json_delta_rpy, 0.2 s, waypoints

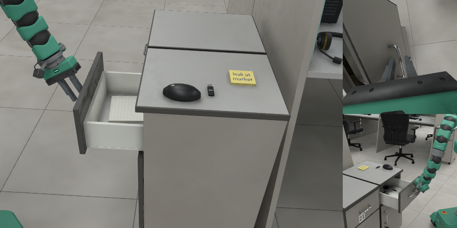R 556 79 598, 25 -45 -86, -62 61 -50, 26. Camera 116 -801 1263, 56 56 -61, 73 -68 4

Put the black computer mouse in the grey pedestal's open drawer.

{"arm": {"position": {"x": -2.7, "y": 4.0, "z": 24.3}, "rotation": {"roll": 5.0, "pitch": 5.2, "yaw": 0.2}}}
